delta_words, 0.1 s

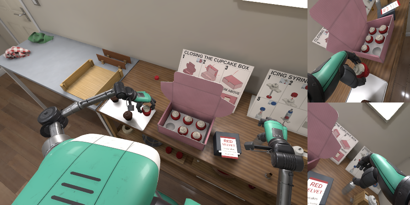R 416 673 343, 14 90 41, 29 -44 85, 34, tips 15 23 125, 21 71 125, 4 71 125, -12 72 122, -28 74 110. L -94 762 541, 0 100 -1, -93 0 -37, 51, tips 15 -15 124, 24 -81 125, 7 -81 125, -10 -42 59, -22 -40 54. Base. Camera 913, -5 79 61, 100 7 0

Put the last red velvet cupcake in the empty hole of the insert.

R right 0 tipaway 0 open 1t500500500i500500500m500500500r500500500l500500500 L right 53 up 1 near 21 close 15t500495500i500503500m500505499r500501501l500500500 B500500500
